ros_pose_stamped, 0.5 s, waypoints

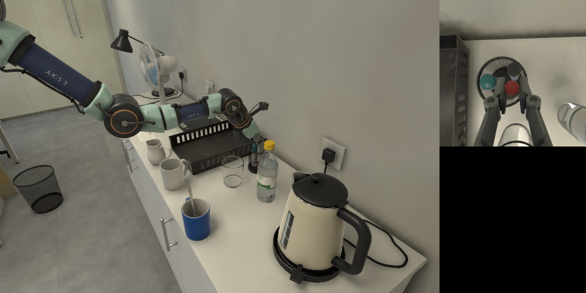R 660 -68 123, 56 1 -83, 1 -100 0, 15. Base. Camera 148 -705 596, 41 76 -51, 87 -50 -4
pose: {position: {x: 0.6599, y: -0.0675, z: 0.1231}, orientation: {x: -0.956, y: -0.005, z: -0.294, w: 0.001}}
gripper: {position: 0.0154}
base: {forward: 0.0000, left: 0.0000, turn_left: 0.000}

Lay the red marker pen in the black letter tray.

pose: {position: {x: 0.6455, y: -0.0646, z: 0.2752}, orientation: {x: -0.955, y: -0.015, z: -0.296, w: -0.002}}
gripper: {position: 0.0000}
